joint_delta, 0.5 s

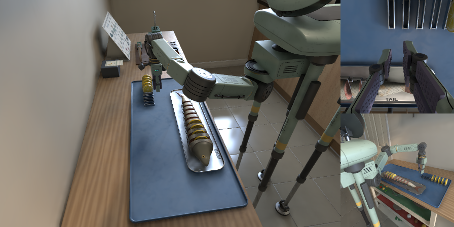R joints -31 110 80 103 68 95 -75, 657 -194 108, 0 0 -100, 0 -100 0, 18. Torso joints 563. Base. Camera 708 758 700, -9 -77 -63, -99 14 -2

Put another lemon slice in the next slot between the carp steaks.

R691494570277534508544500 B500500500
